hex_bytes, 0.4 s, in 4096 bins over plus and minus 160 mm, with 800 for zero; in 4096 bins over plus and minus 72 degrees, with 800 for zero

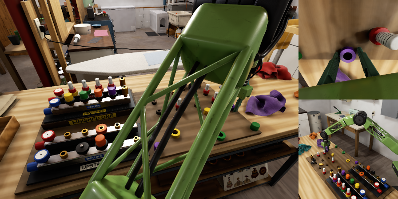R 398 491 609, 1 100 0, -50 0 86, 50. Base. Camera 1367, 0 59 81, 100 0 0

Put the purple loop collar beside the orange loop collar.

8008007F0804804800A9A800800800
